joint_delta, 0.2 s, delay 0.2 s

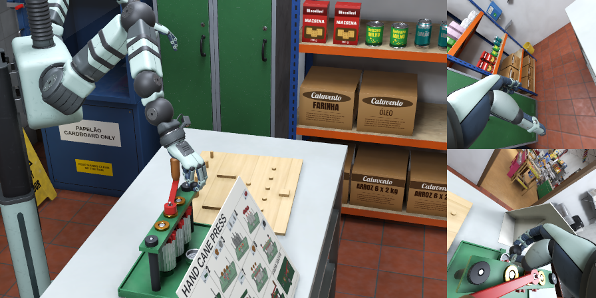R joints 135 8 -75 117 -34 6 21, 315 -598 193, 0 -3 -100, 42 -91 3, 14, tips 12 25 104, 20 52 105, 5 51 105, -9 36 47. L joints 151 54 44 119 60 0 -31, 490 276 246, 0 0 -100, -100 0 0, 81, tips 13 10 103, 18 -89 104, 3 -89 105, -11 -90 102. Torso joints 786. Base. Camera -88 -1901 1013, 31 83 -47, 93 -36 -3

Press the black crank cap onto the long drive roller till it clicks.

R574570396495465473399486t501515495i499494498m500491496r500500500 L499499500498499500499500 B500500500
